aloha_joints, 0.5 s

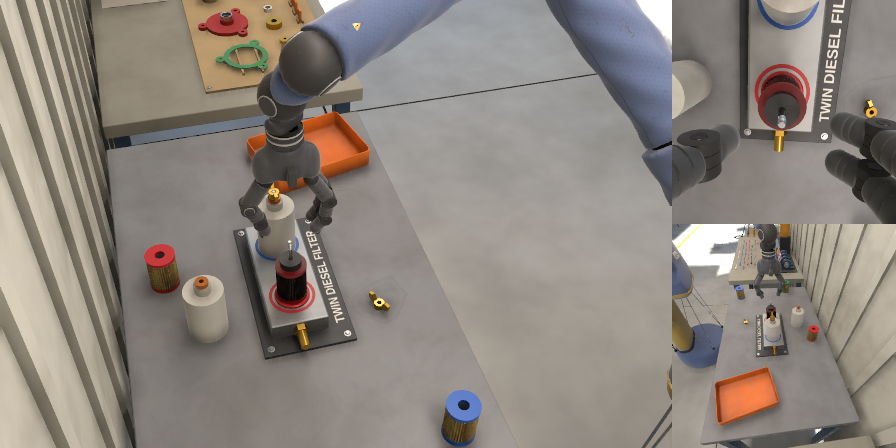R joints -17 131 7 100 -69 36 -52, 647 -645 206, -1 0 -100, -98 21 1, 64, tips 0 -44 176, 15 42 178, -15 43 178. Torso joints 534. Base. Camera 1035 263 1164, -33 -63 -70, -89 46 1
[-0.292, 2.289, 0.131, 1.746, -1.198, 0.626, -0.904, 0.42, 0.000, -0.044, 0.176, 0.015, 0.042, 0.178, -0.015, 0.043, 0.178, 0.534, 0.000, 0.000, 0.000]

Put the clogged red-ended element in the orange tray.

[-0.355, 2.230, 0.138, 1.782, -1.146, 0.536, -0.863, 0.42, 0.000, -0.044, 0.176, 0.015, 0.043, 0.178, -0.015, 0.043, 0.178, 0.533, 0.000, 0.000, 0.000]
